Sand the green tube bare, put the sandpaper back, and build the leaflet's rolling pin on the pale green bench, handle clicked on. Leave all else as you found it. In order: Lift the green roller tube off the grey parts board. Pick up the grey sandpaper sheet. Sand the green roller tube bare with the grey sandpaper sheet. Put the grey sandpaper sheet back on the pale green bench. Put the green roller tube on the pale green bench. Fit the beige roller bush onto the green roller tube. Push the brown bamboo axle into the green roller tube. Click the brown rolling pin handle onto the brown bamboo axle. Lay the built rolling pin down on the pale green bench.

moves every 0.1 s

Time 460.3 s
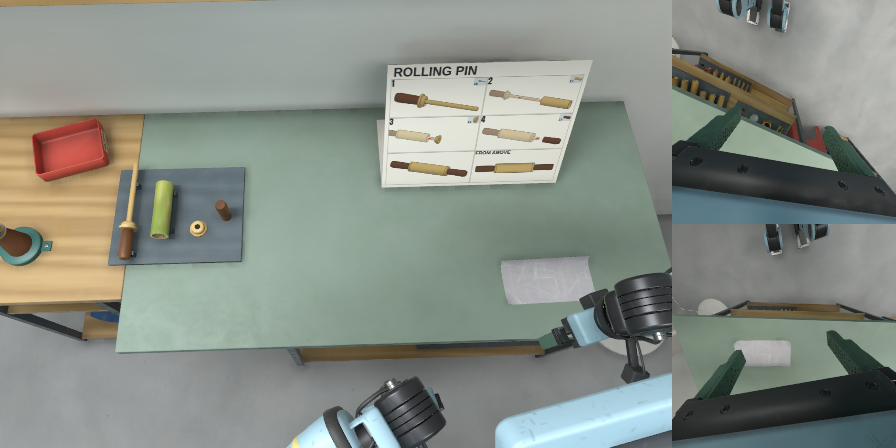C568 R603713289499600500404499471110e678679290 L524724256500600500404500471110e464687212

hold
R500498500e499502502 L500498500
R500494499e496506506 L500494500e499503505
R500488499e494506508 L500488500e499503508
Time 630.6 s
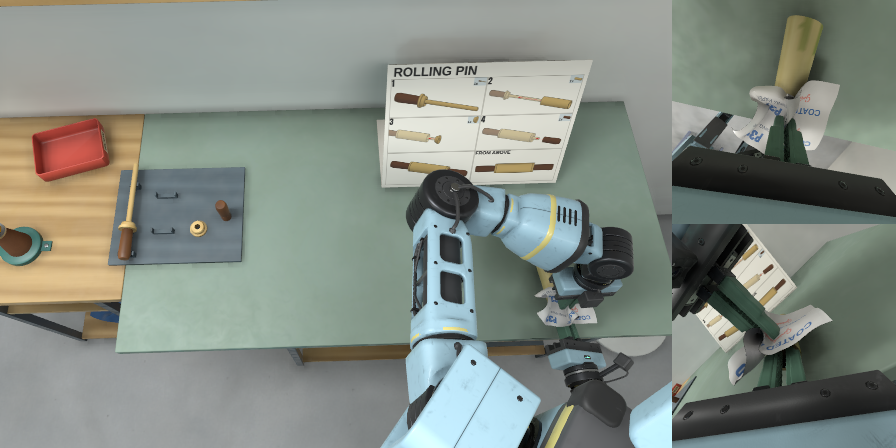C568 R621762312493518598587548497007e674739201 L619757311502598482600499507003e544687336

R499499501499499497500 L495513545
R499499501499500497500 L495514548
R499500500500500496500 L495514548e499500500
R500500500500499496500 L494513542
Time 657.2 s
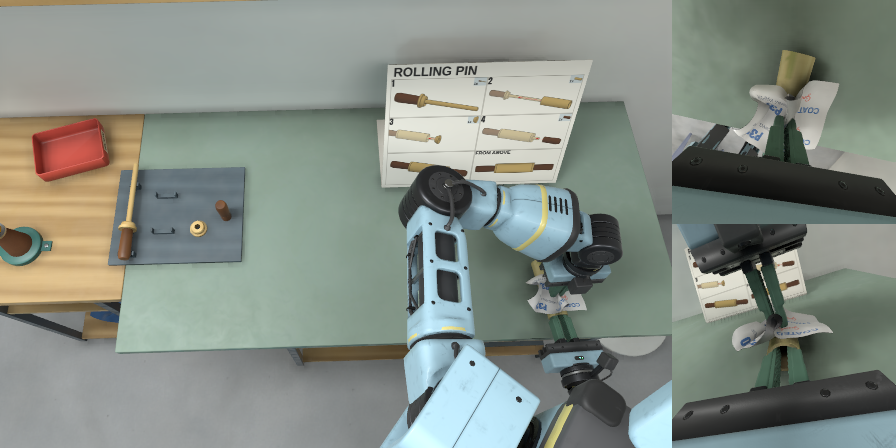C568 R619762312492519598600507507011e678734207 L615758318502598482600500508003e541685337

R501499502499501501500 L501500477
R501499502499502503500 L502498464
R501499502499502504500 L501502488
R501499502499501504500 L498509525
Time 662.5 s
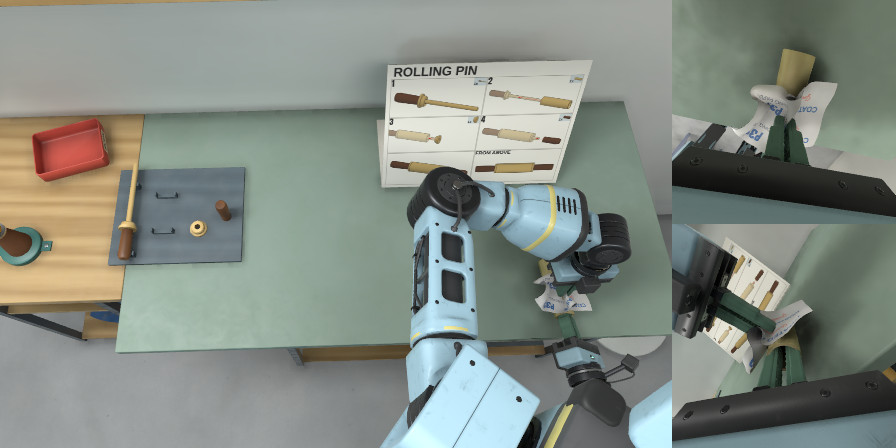C568 R622762312492519598573568492007e672740198 L619758318502598482600499507003e544686337

hold
R501499502500501501500 L500501478
R501499502500501503500 L501498464e508500499
R501499502499501504500 L500502488e504499500
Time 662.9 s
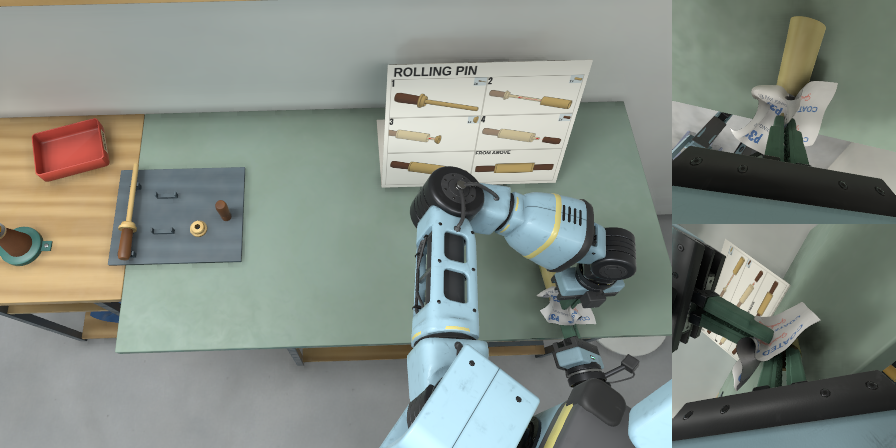C568 R622762312492519598571570492007e672741197 L620756311502598482600499507003e546685337

R501499502499501504500 L498509525
R500499502499501504500 L496514547
R500499501499501504500 L496514550
R500499500500501504500 L497515549
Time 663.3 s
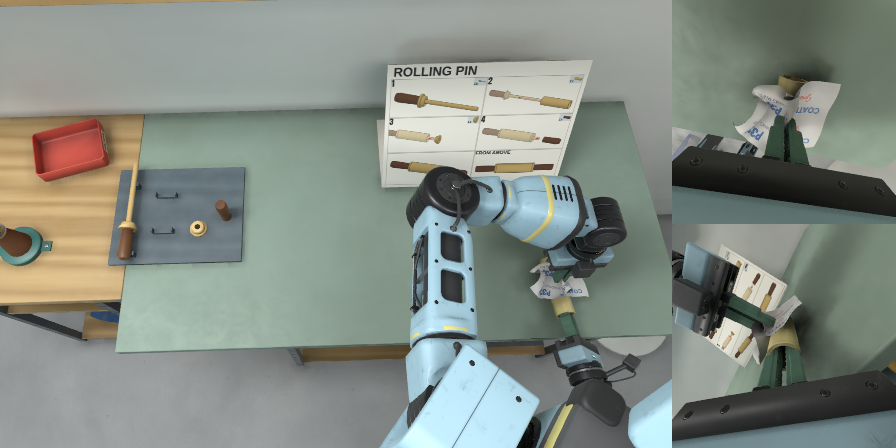C568 R623762312493519598566574490007e671741197 L619760329502598481600500507003e544686337

R500500500500500504500 L497514542
R500500500500500503500 L498508509
R500500500500500503500 L501501473e499499500
R500500500500500504500 L502497452e501498500
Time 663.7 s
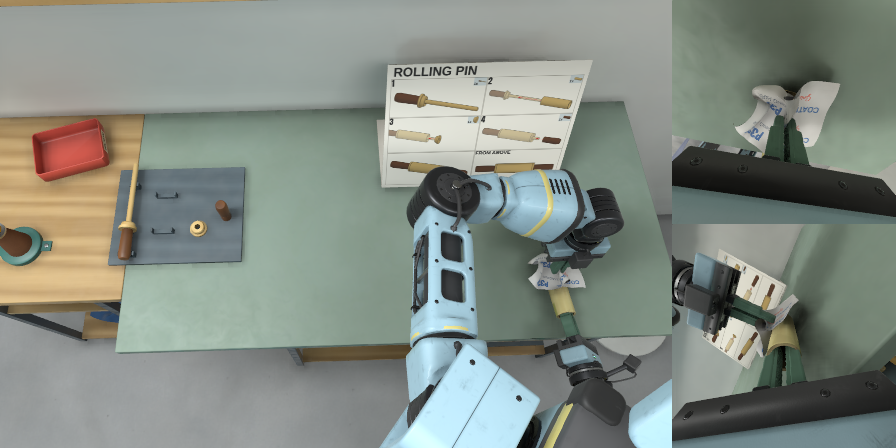C568 R623762312493519598562577489007e671741196 L619760329502598482600500508003e544686337

R500500501500500504500 L502496447e504500500
R501500501500501504500 L503496447e507501499
R501499501500501504500 L502497454
R501499502499500504500 L500502488
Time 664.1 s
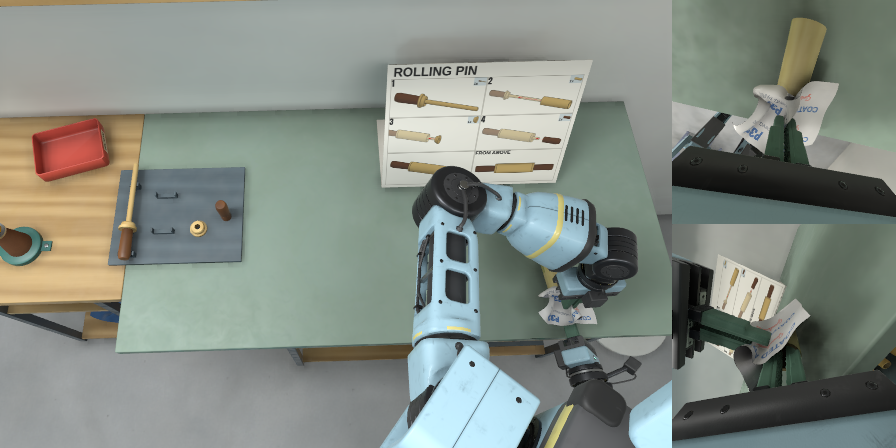C568 R623762312493519598558581489007e670742195 L621757312502598482600499508004e547685337

R501499502499500504500 L498509524
R501499503499501504500 L496513546
R501499501499501504500 L495514550
R501499500500501503500 L495515549
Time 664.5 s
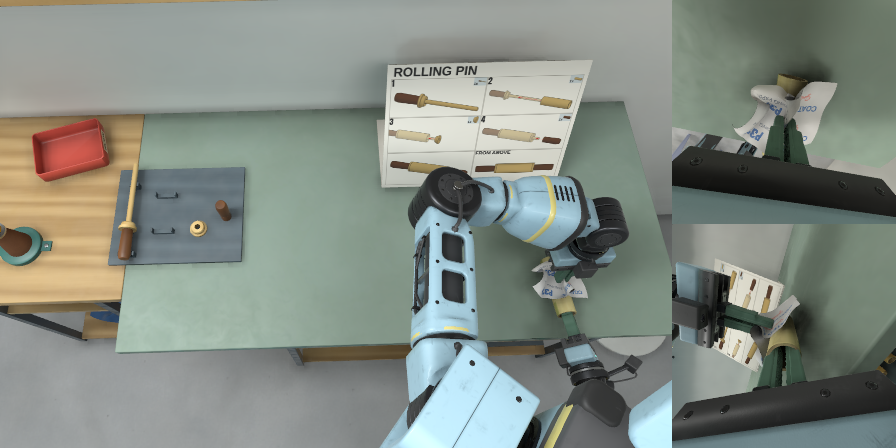C568 R623762313492519598552584487007e669742195 L620760329502598481600499507003e545686337

R501500500500501504500 L496514543
R501500500500501504500 L498508509
R501500500500501504500 L500501473e500498501
R501500500500501504500 L501497451e501497501
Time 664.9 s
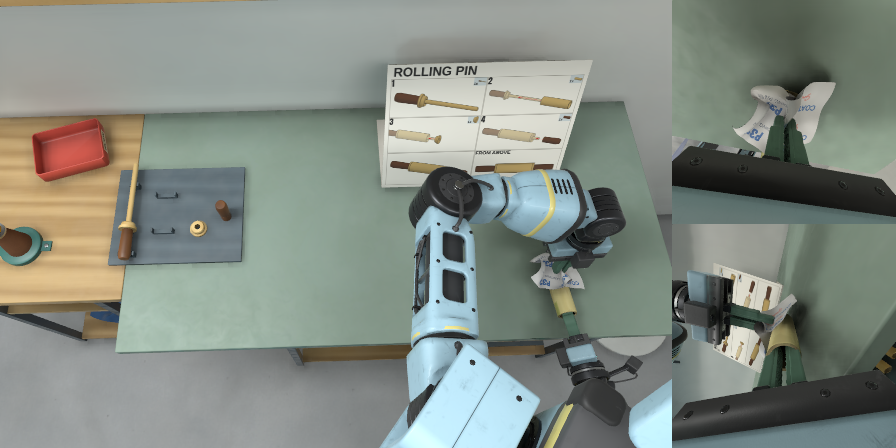C568 R624762312492519598547587487007e669743194 L620760329502598482600499508004e545686337

R501500500500501504500 L502496447e504500500
R501500501500501503500 L502496447e507502499
R501499502500501503500 L502497454e509502499
R501499502499501504500 L500503488
